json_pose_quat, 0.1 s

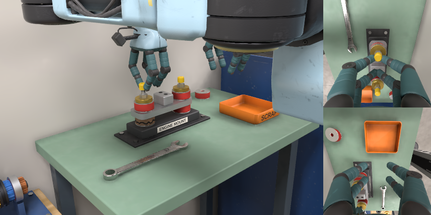R 420 -154 149, 0 0 -100, -100 0 0, 41, tips 19 -28 131, 19 29 131, -19 29 131, -19 -29 131. L 491 37 129, 0 0 -100, 100 0 0, 8, tips 18 14 129, 19 -10 130, -19 -4 130, -19 4 130. Base. Camera -119 495 346, 73 -59 -35, -64 -77 -4
{"right": {"position": [0.420, -0.154, 0.149], "rotation": [0.001, -0.708, 0.707, 0.000], "gripper": 0.041, "thumb": [0.019, -0.028, 0.131], "index": [0.019, 0.029, 0.131], "middle": [-0.019, 0.029, 0.131], "ring": [-0.019, -0.029, 0.131]}, "left": {"position": [0.491, 0.037, 0.129], "rotation": [0.000, 0.708, 0.707, 0.001], "gripper": 0.008, "thumb": [0.018, 0.014, 0.129], "index": [0.019, -0.010, 0.130], "middle": [-0.019, -0.004, 0.130], "ring": [-0.019, 0.004, 0.130]}, "base": [0.000, 0.000, 0.000]}

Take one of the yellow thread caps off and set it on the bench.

{"right": {"position": [0.421, -0.154, 0.148]}, "left": {"position": [0.491, 0.039, 0.131], "gripper": 0.000, "thumb": [0.019, -0.017, 0.109], "index": [0.019, 0.036, 0.086], "middle": [-0.019, 0.038, 0.085], "ring": [-0.019, -0.038, 0.086]}}
